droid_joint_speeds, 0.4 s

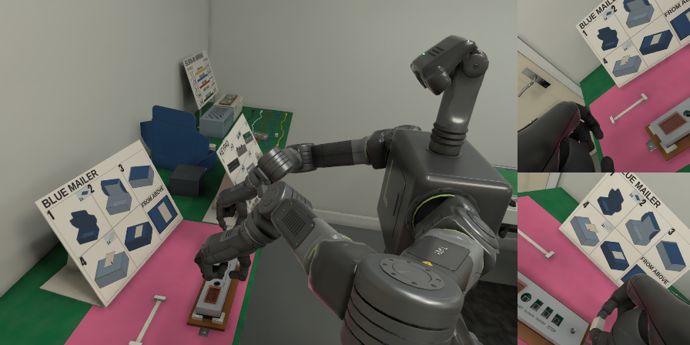R joints 65 25 -67 115 35 -99 69, 458 -44 142, 0 0 -100, 100 6 0, 5, tips 16 32 124, 16 59 126, 6 45 63, -10 43 56, -22 42 51. L joints 122 60 -120 133 -119 68 -100, 415 218 201, 1 0 -100, -100 -1 -1, 14, tips 17 -27 107, 17 -67 108, 6 -43 74, -10 -40 66, -21 -39 60. Torso joints 312. Base. Camera 291 784 726, 11 -89 -44, -98 -16 8

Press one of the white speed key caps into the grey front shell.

[-0.04, -0.37, -0.17, -0.30, -0.22, -0.04, 0.24, 0.99, 0.000, 0.000, 0.000, 0.000, 0.000, 0.000, 0.000, 0.000, 0.000, 0.000, 0.000, 0.000, 0.000, 0.000, 0.000, 0.17, 0.27, 0.05, 0.03, 0.21, 0.06, -0.34, 0.85, 0.000, 0.000, 0.000, 0.000, 0.000, 0.000, 0.000, 0.000, 0.000, 0.000, 0.000, 0.000, 0.000, 0.000, 0.000, 0.001, 0.000, 0.000, 0.000]
